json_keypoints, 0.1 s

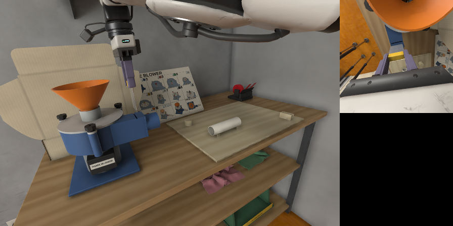R 827 248 289, -1 -1 -100, 100 -5 -1, 39. Base. Camera 359 353 362, 84 -41 -36, -46 -88 -9
{"arm": {"points": [828.6, 249.4, 409.1, 798.0, 249.6, 289.4, 856.7, 246.7, 288.9]}, "base": [0.0, 0.0, 0.000]}

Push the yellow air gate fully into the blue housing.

{"arm": {"points": [829.0, 252.4, 398.2, 818.1, 252.3, 278.3, 838.1, 251.3, 278.2]}}
